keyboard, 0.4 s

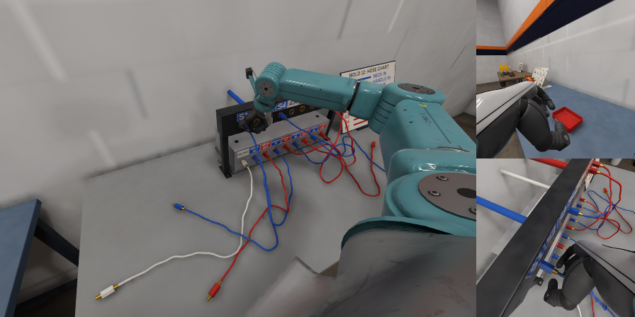R 27 392 578, -66 74 11, 72 58 38, 14, tips 15 29 107, 17 70 108, 6 44 66. L -588 386 -139, -29 71 64, 96 25 15, 17, tips 17 -25 106, 17 -70 107, 6 -44 74. Base. Head -42 42. Camera 1449, 0 67 74, 100 0 0

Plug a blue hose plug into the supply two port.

R> d26 r34 s51 z3 thumb 1 -1 -1 index 0 -1 -1 middle 0 0 5 L> x1
